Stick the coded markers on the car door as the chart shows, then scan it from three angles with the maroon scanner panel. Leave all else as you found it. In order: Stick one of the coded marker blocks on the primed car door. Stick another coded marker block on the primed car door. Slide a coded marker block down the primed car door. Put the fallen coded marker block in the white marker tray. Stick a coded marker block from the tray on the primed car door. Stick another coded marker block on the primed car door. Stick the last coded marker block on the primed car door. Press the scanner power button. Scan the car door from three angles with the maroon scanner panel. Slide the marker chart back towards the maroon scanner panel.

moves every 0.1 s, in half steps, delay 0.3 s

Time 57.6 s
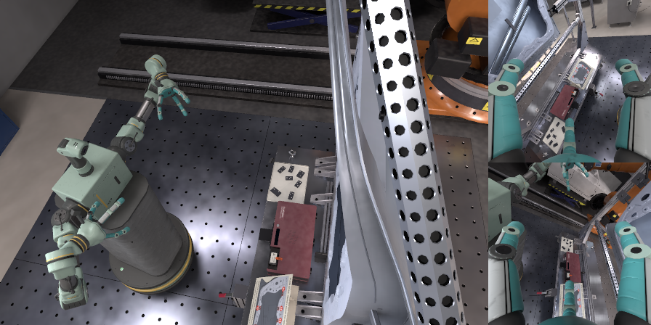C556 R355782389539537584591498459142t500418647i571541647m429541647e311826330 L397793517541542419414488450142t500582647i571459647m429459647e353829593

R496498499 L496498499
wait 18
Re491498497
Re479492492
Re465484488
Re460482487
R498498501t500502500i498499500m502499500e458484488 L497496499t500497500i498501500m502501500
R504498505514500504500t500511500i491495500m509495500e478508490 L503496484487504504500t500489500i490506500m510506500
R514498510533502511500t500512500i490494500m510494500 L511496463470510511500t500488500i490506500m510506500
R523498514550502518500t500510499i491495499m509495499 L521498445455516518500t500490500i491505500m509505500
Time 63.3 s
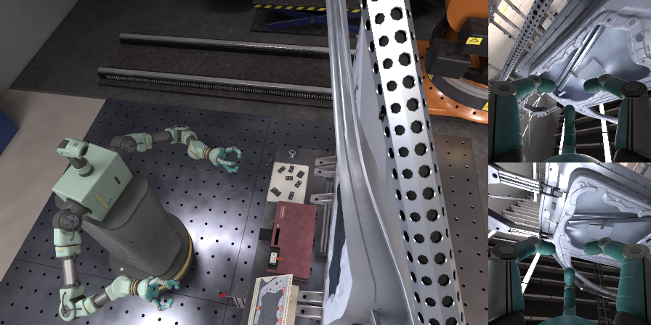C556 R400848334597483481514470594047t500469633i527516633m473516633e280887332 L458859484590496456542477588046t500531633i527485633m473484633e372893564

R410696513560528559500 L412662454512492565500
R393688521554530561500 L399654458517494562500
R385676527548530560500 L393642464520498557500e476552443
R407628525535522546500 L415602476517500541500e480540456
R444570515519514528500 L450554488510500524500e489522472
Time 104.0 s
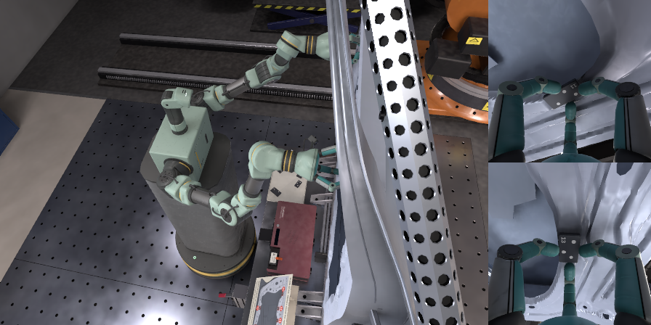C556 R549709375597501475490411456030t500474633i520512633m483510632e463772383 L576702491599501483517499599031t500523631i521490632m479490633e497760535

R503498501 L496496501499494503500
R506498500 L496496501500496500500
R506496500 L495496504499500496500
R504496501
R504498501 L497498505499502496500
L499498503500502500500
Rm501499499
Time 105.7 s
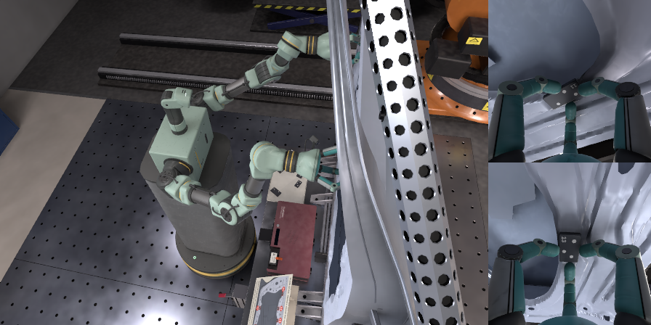C556 R550709375597501475490411455029t500475633i520512634m484510632e463771384 L577702491599500484516500599030t500523631i522490632m479490632e497760534

hold
Rt500502499i498497498 L497498503
R497498503t500500501i499500500 L492498502
R494498502t500498500i501501500m498501500
R490498503t500497500i503502500m497502501
R473498506t500495500i504502500m495503501 L495498504
R452496513t500494499i507503499m490506501
R421496521t500496499i505502499m491505501e485514471
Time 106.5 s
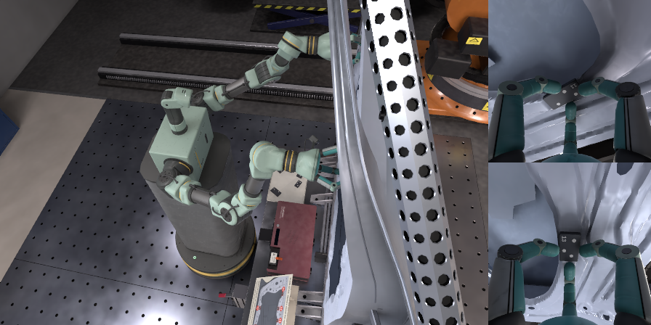C556 R550709375597501475490411456029t500474633i520513634m485509630e463772384 L577702491599500484516500599031t500523631i522490632m479490632e497760534

R401496525t500499500
R416496520m497502501
R449498512
R483498505
hold
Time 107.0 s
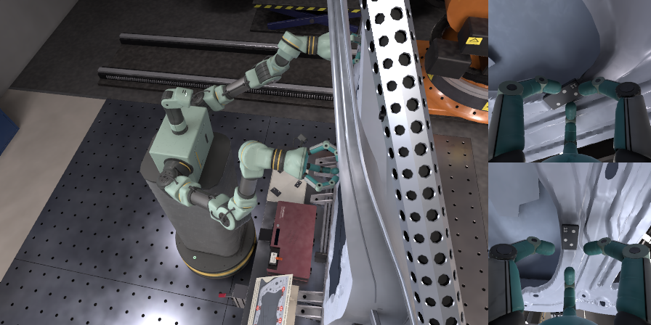C556 R540710378597501475489411456046t500468632i527516633m474515632e461774379 L577702491599500484516500599031t500523631i522490632m479490632e497760534

hold
hold
hold
R495496504
R493496504 L494498502
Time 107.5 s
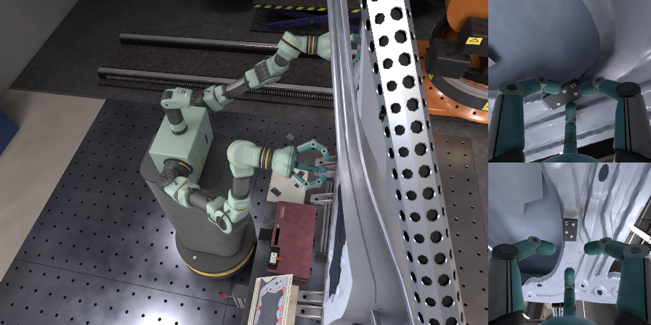C556 R534710379597501475490411456047t500468633i527516633m473516633e460774377 L577702491599500484516500599031t500523631i522490633m479490632e497760534

hold
hold
hold
R497496503 L493496504
L489496504
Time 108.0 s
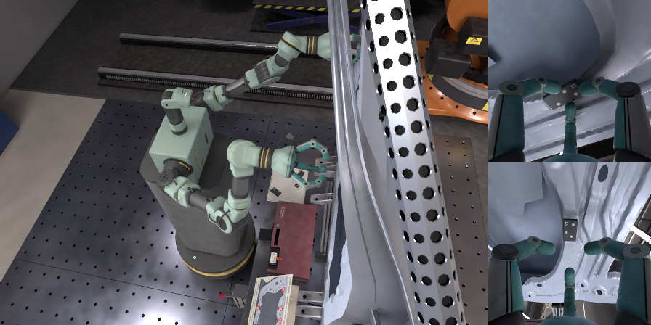C556 R534709379597501475490411456047t500468633i527516633m473516633e460774378 L577702491599500484516500599031t500523631i522490633m479490632e497760534

L481496506
L473498508
L466498511
L460498512
L467498508
hold
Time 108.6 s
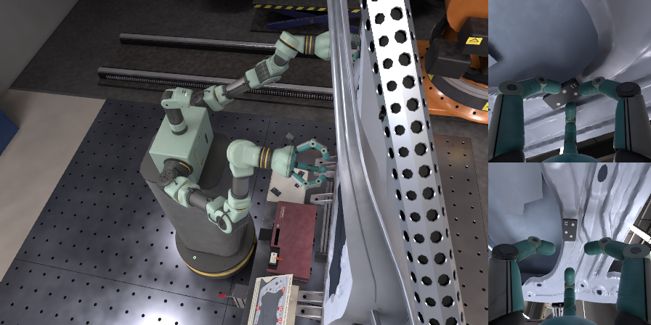C556 R534709379597501475490411456047t500468633i527516633m473516633e460774378 L574702492599500484516500599031t500523631i522490633m479490632e497760535

hold
hold
L497498503
hold
L501498502
L513498500502498499500
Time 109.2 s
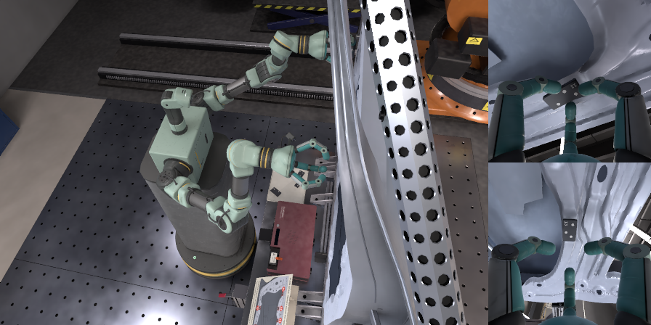C556 R534709379597501475490411456047t500468633i527516633m473516633e460774378 L570702492599500484516500599031t500523631i522490633m479490632e498761537

L520498498504496499500
L524498497504494499500
L516498497
L508500498502496499500
hold
hold
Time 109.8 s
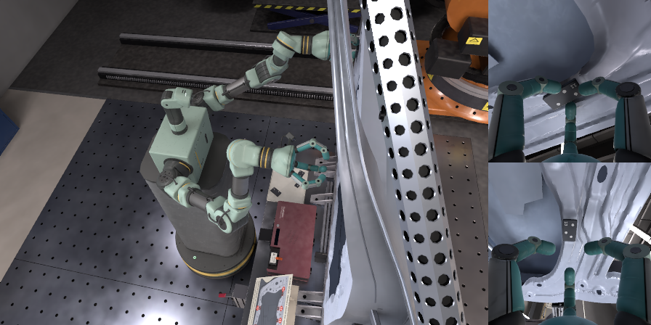C556 R534709379597501475490411456047t500468633i527516633m473516633e460774378 L573702492599500485515498599031t500523631i522490633m479490632e497761535

hold
L503498501
L511498501
L514498498
L512498498
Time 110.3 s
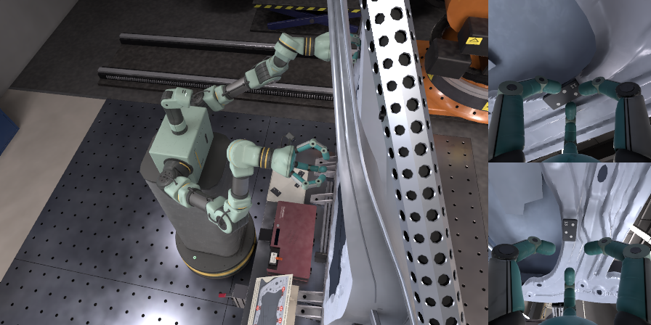C556 R534709379597501475490411456047t500468633i527516633m473516633e460774378 L574702492599500487513497599031t500523631i522490633m479490632e497760534

L506496500
hold
hold
hold
hold
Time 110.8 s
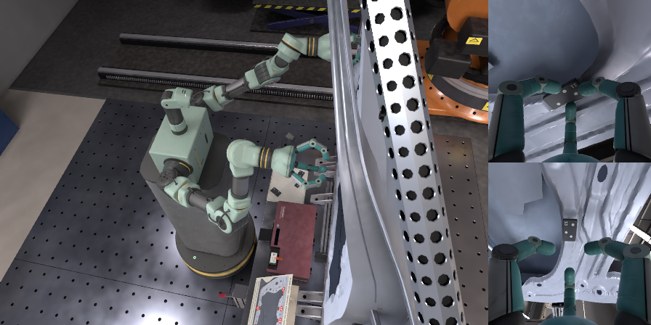C556 R533709379597501475490411456047t500468633i527516633m473516633e460774378 L577702491599500487513497599031t500523631i522490632m479490632e497760533

L495498504
L491498505
hold
hold
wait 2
L492498502
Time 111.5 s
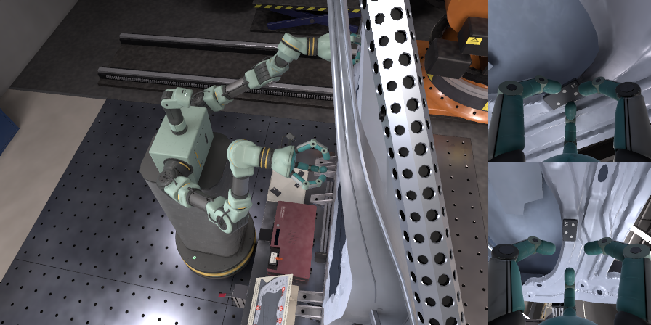C556 R534709379597502475490411456047t500468633i527516633m473516633e460774378 L577702491599500487513497599031t500523631i522490633m479490632e497760533

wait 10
L495498504t500502500i497499498m502499498
Lt500505501i502496499m498496499
L489498504t500507501i506495500m494495500
L473498506t500506501i506495501m494495501
L454498512
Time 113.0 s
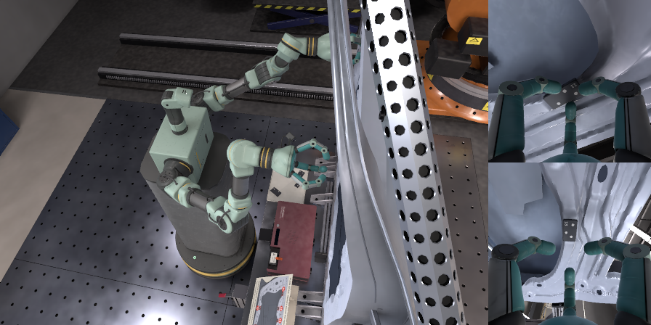C556 R534709379597501475490411456047t500468633i527516633m473516633e460774378 L577702491599500487513497599031t500524631i521490633m479490633e497760533

L423498522i502499500
L403498526
L417498524
L450498515
hold
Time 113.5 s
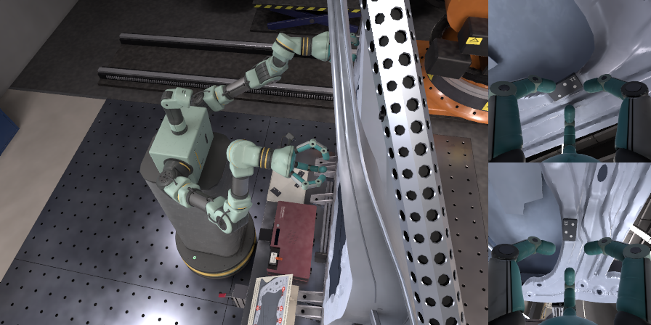C556 R534709379597501475490411456047t500468633i527516633m473516633e460774378 L571702492599499487513497599047t500531633i527484633m473484633e498761536

L494498502500500500500
hold
hold
hold
R477544513480498510500 L478542515495500506500e515530522
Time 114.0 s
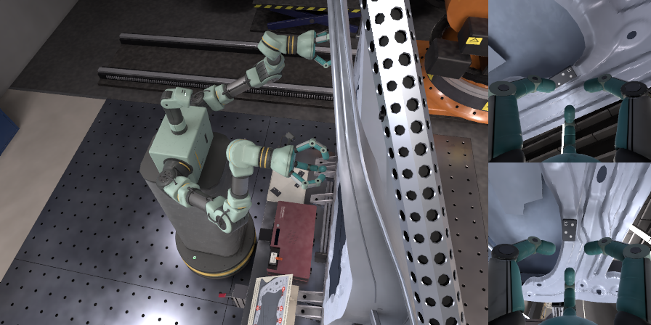C556 R533709379597501475490411456047t500468633i527516633m473516633e460774378 L560702495599499487513498599047t500532633i527485633m473484633e498762538

R460592525461496523500 L463586528490500509500
R451636530445492532500 L455626537488500514500
R456650533441490533500 L458638540486498517500
R465654528440490536500 L468642537486498517500
R472656525440488536500 L473644536486498517500
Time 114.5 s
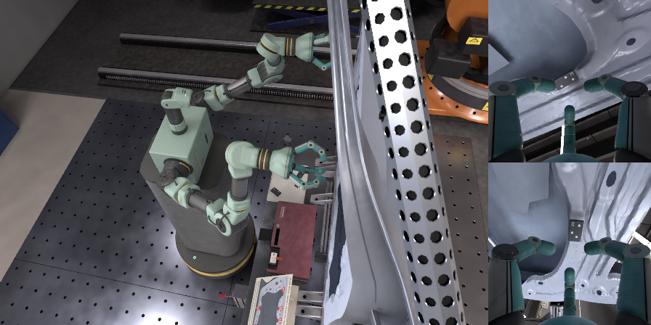C556 R531715380597504475494407463047t500468633i528516633m473516633e459778375 L558707496599501487513500599047t500532633i527485633m473484633e500766541

R478656524440486536500 L480646531486498517500
R484656522441484533500 L485646532487498519500
R485656519441482533500 L488648529487498519500
R488658516441482531500e466584471 L490648528487496519500e501594550
R490656516441480531500e468586477 L493648525489496518500e496596549
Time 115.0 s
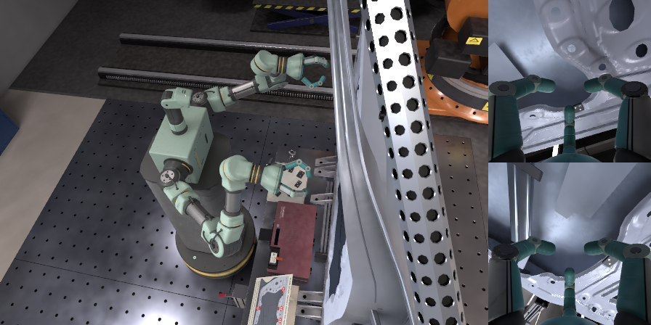C556 R524747386596516478518402505047t500468633i528516633m473516633e451794362 L552737503599510487512511599047t500532633i527485633m473484633e507786552

R492656515442478530500 L494646523489496518500
R493654513442478530500 L496646522489498518500e486606544
R495654510442476530500 L496648520488498516500e481612539
R496652508442476529500 L496648520488498516500e475612533
R498650507442474529500 L498648520490496516500e469612535
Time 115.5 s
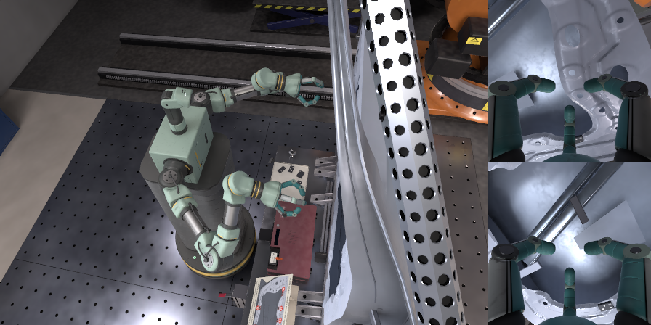C556 R522781389594529481534419548047t500468633i528516633m473516633e443811355 L551768509597521488508521598047t500532633i527485633m473484633e507805563

R497646505444472528500 L499646517491496518500e464610532
R499644503444470528500 L501646516491496518500e457608530
R500640500443470526500 L502646514489496518500
R502638499443468526500 L502646514489496518500
R504634499445468525500 L504648511489496518500
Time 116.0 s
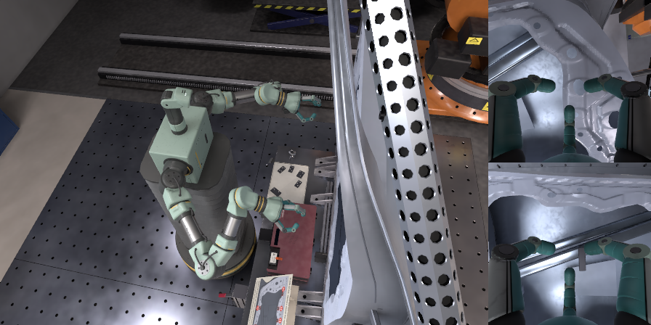C556 R522813390590540483536454581047t500468633i528516633m473516633e434826352 L551800512594531488503529596047t500532633i527485633m473484633e501828572

R506630498445468525500 L505648511489498520500
R506624494445466525500 L509648510489498520500
R505620494444466524500 L511646509489498520500
R496614493447464525500 L505646509490496522500
R482608497447464525500 L496646508488496523500
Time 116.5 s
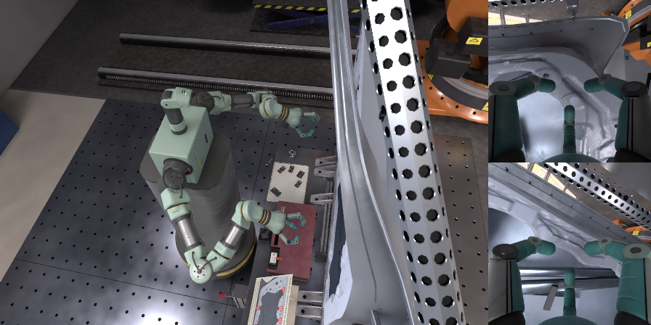C556 R523843390585550484520496598047t500468633i528516633m473516633e427836352 L552831515590542487496536593047t500532633i527485633m473484633e490847579

R464600499447462525500 L474642510489496524500
R449596503449462524500 L452634513489496524500
R428592506449460524500 L426620519489496524500
R419584509453462523500 L412604521490496522500
R435558508465472515500 L429570516
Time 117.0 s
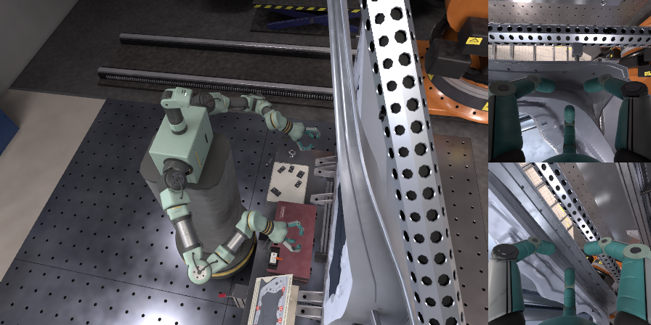C556 R522867389579559484492536593047t500468633i528516633m473516633e422840352 L552863516582555485488542590047t500532633i527485633m473484633e478859584

L459534509496500508500
L486508502499500503500
L498500501
hold
hold
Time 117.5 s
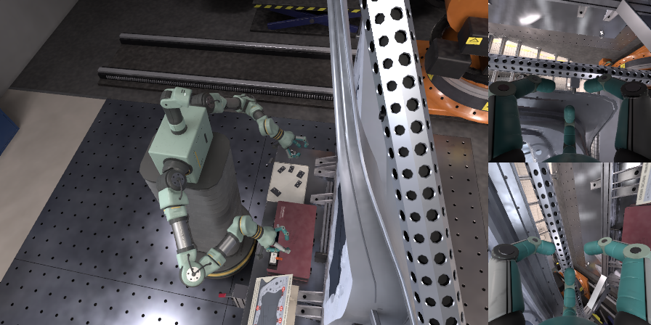C556 R508883390575564484466558574047t500468633i528516633m473516633e415841350 L538883519575564483480546587047t500532633i527485633m473484633e466865590

hold
hold
R499496498 L498496501
L500496500
hold
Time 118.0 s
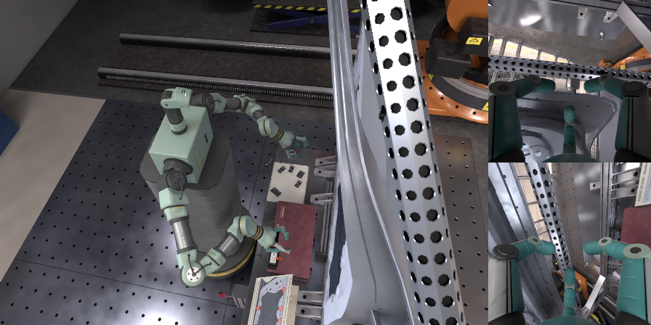C556 R509883390575565484466558574047t500468633i528516633m473516633e415841350 L538883519575565483480546587047t500532633i527485633m473484633e466865590

hold
hold
hold
B500502500
B500508500
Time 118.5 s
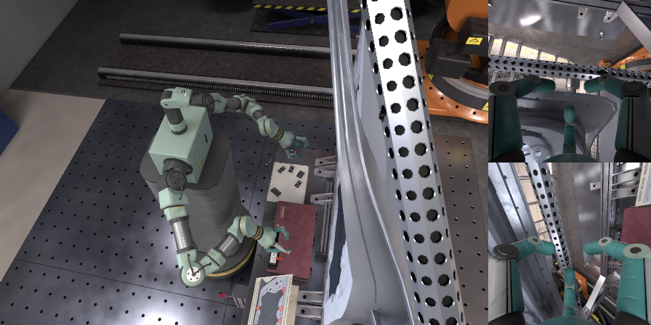C556 R509883389575565483466558574047t500468633i528516633m473516633e415841350 L538883519575565483480546587047t500532633i527485633m473484633e466865590

B500518500
B500528500
B500537500
B499546500
B499554500
B499560501
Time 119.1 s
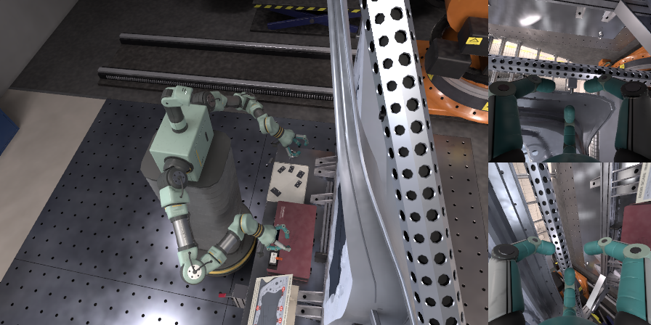C556 R510883394575565484466558574047t500468633i528516633m473516633e416841356 L539883524575565484480545587047t500532633i527485633m473484633e468865596

B500565501
B500569501
B500572500
B499573500
B499573500
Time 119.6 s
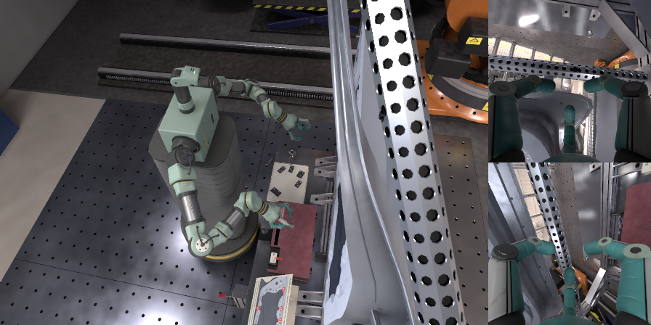C556 R516883422575565484466558574047t500468633i528516633m473516633e422841382 L545883552575565484480545587047t500532633i527485633m473484633e473865623

B499571500
B499567501
B499563501
B500557501
B500551500
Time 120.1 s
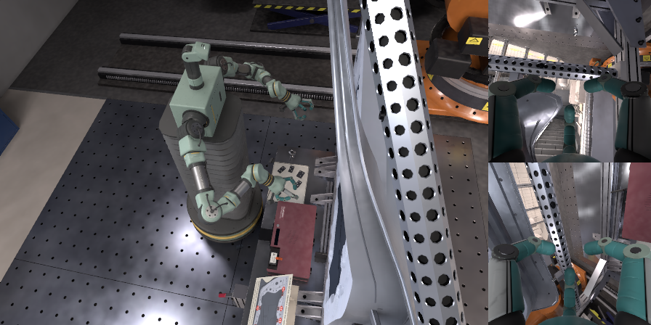C556 R524883460575565483466558574047t500468633i528516633m473516633e431841424 L554883590575565483480546587047t500532633i527485633m473484633e482865664

B500543500
B499534500
R495498497500500500500 B500524500
B500514500
hold
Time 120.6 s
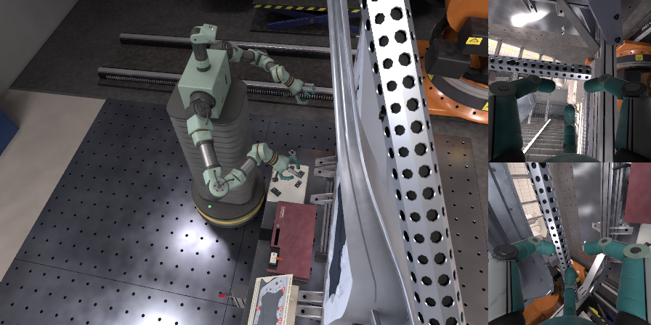C556 R530883484575565484466558574047t500468633i528516633m473516633e436841444 L559883614575565483480546587047t500532633i527485633m473484633e486865684

R498500494
hold
hold
hold
hold
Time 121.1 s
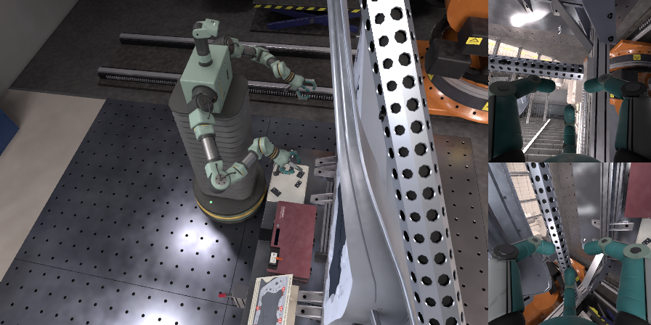C556 R531883491574565483466558574047t500468633i528516633m473516633e437841451 L560883620575565484480546587047t500532633i527485633m473484633e488865691

R499500503 L499500503
R498506501e503510501 L498506501e501508497
R497514499e503518501 L497514499e501518497
R498524501e503528501 L497524499e503528497
R498532501e504536501 L498532501e503536497
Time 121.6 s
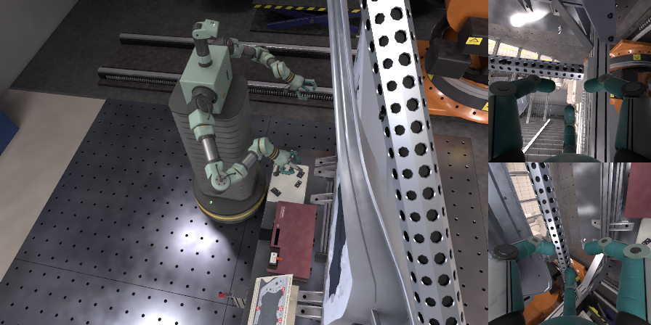C556 R531883491574565484466558574047t500468633i528516633m473516633e437841451 L560883620575565484480546587047t500532633i527485633m473484633e488865691

R498540501e504544501 L498540501e504544499
R498548501e503552501 L499548503e502552499
R498554501e503558501 L498556501e499556498
R498562501e501560504 L498562501e497558499
R498558501e503558503 L498558501e499556498
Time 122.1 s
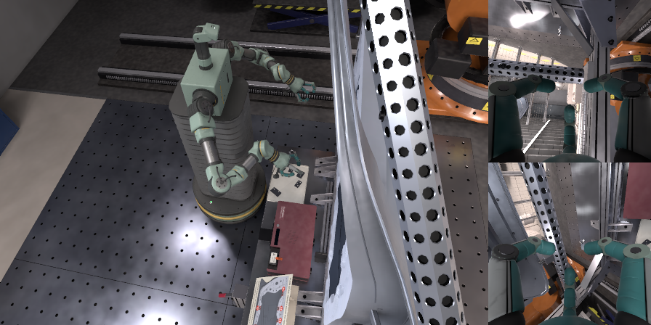C556 R531889490574565484466558574047t500468633i528516633m473516633e437847451 L560889620575565484480546587047t500532633i527485633m473484633e488871691

R498556501e503558501 L498556501e499556498
R498550501e503556501 L498552501e502554499
R498550501e503554501 L498550501e502554499
R498550501e503554501 L498550501e502554499
R498552501e503554501 L498550501e501554497
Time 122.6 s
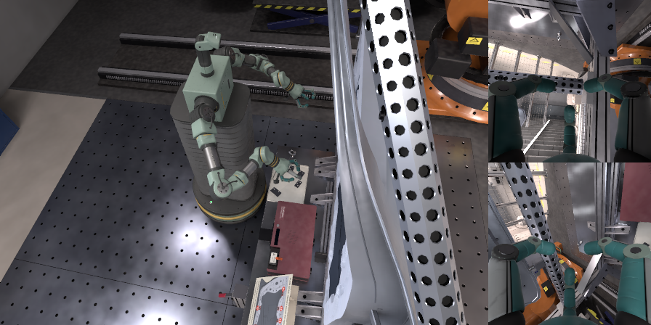C556 R531901490574565484466558574047t500468633i528516633m473516633e437858451 L560901620575565484480546587047t500532633i527485633m473484633e487882691

R498548501e503554501 L498550501e501554497
R498548501e503552501 L498548501e502552499
R499548503e503554501 L498550501e502552499
R499550503e503552501 L498550501e502552499
R499548503e503552501 L498550501e502552499
